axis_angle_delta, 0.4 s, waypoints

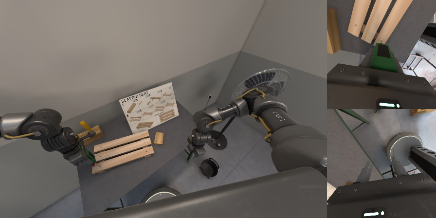R 346 -238 82, 0 0 -100, -99 -17 0, 57. L 376 333 187, -1 0 -100, -90 -44 1, 42. Base. Camera 125 -16 771, 66 -11 -74, -17 -98 0

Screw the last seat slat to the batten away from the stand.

right position: 0.2 0.0 0.0; rotation: 0.64 0.21 0.74 0.4
left position: 0.4 -0.6 1.5; rotation: -0.20 -0.20 -0.96 1.5; gripper: 3.2
base: 0.0 0.0 0.0
